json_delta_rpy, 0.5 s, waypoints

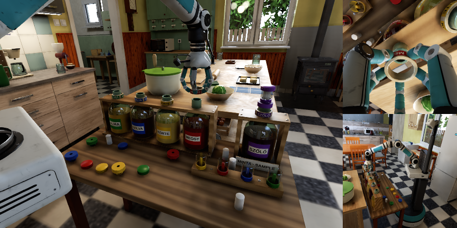R 717 52 280, 0 0 -100, 92 39 0, 50, tips 0 -31 145, 32 -9 146, 20 28 145, -20 27 145, -29 -9 145. Base. Camera 117 -390 491, 65 65 -40, 69 -72 -3

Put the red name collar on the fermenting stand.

{"arm": {"position": {"x": 0.1, "y": -0.5, "z": -47.5}, "rotation": {"roll": 0.0, "pitch": -0.1, "yaw": 0.0}, "grip": 0.22, "thumb": {"thumb_x": 0.0, "thumb_y": 39.0, "thumb_z": -27.0}, "index": {"index_x": -52.0, "index_y": 13.0, "index_z": -47.0}, "middle": {"middle_x": -31.7, "middle_y": -43.7, "middle_z": -44.7}, "ring": {"ring_x": 32.7, "ring_y": -41.3, "ring_z": -44.0}, "little": {"little_x": 47.0, "little_y": 16.0, "little_z": -41.0}}, "base": {"forward": 0.0, "left": -0.1, "turn_left": 0.0}}
